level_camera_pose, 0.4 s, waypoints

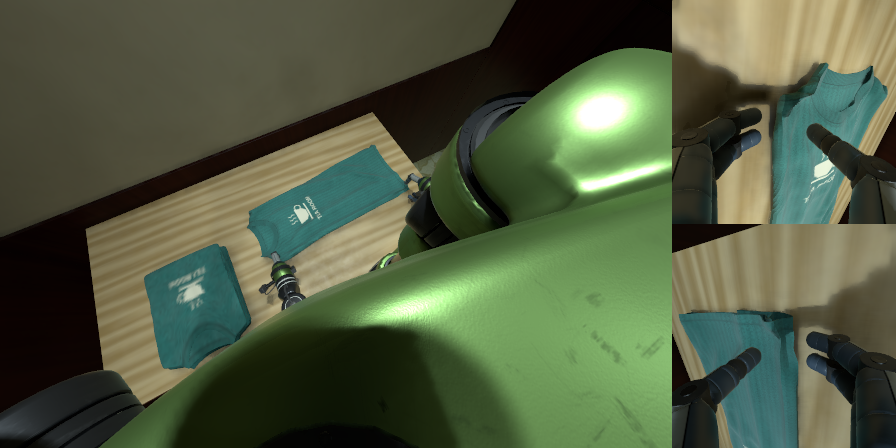R 307 810 472, -25 84 47, 45 54 -71, 43, tips 0 -31 145, 12 29 146, -12 29 146. L -195 810 161, -26 84 47, -45 -54 72, 43, tips 0 31 145, 12 -29 146, -12 -29 146. Base. Camera 865, 0 93 36, 100 0 0
R577703368475584547545554429043t500500500i500500500m500500500 L451702290474584547455446572043t500500500i500500500m500500500 B500500500

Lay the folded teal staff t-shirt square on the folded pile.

R577677368475584547545554429043t500500499 L451677290474584547455446572043
